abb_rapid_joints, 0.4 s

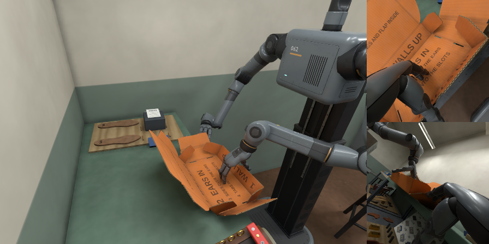R joints 0 49 -53 67 5 63 25, 410 -226 855, 41 68 -61, 31 53 79, 96, tips 17 -13 122, 29 105 124, 6 107 125, -18 107 121. L joints 7 27 -53 112 5 -78 47, 410 56 893, -25 6 -97, -95 20 25, 96, tips 17 13 122, 29 -106 124, 6 -103 125, -18 -107 122. Torso joints 818. Base. Camera 847 588 1495, -30 -82 -48, -94 34 2
T_ROB_R: MoveAbsJ [-0.1,49.4,-53.4,66.8,4.7,63.2,24.7], vmax, fine, tool0;
T_ROB_R: g_MoveTo 96.0;
T_ROB_R: Set_thumb [16.6,-13.2,121.7];
T_ROB_R: Set_index [28.9,104.6,124.0];
T_ROB_R: Set_middle [5.6,106.6,125.0];
T_ROB_R: Set_ring [-18.0,106.8,121.1];
T_ROB_L: MoveAbsJ [6.8,27.5,-52.7,112.2,5.4,-78.1,47.2], vmax, fine, tool0;
T_ROB_L: g_MoveTo 96.0;
T_ROB_L: Set_thumb [17.3,13.2,121.7];
T_ROB_L: Set_index [29.1,-105.9,123.5];
T_ROB_L: Set_middle [5.6,-103.1,124.9];
T_ROB_L: Set_ring [-18.0,-106.9,121.5];
Set_torso [818.1];
Set_base [0.0,0.0,0.0];

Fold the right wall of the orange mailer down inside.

T_ROB_R: MoveAbsJ [13.2,55.9,-61.0,66.8,-4.7,65.5,37.6], vmax, fine, tool0;
T_ROB_R: Set_thumb [16.7,-13.3,121.7];
T_ROB_R: Set_index [28.9,106.6,123.2];
T_ROB_R: Set_middle [5.6,107.0,124.8];
T_ROB_R: Set_ring [-17.6,106.1,121.0];
T_ROB_L: MoveAbsJ [7.5,27.0,-52.3,110.2,8.4,-78.6,46.1], vmax, fine, tool0;
T_ROB_L: g_MoveTo 95.8;
T_ROB_L: Set_thumb [17.3,12.4,122.1];
T_ROB_L: Set_index [28.8,-106.1,123.5];
T_ROB_L: Set_middle [5.6,-117.7,123.4];
T_ROB_L: Set_ring [-18.3,-106.3,121.3];
Set_base [0.1,0.0,0.0];
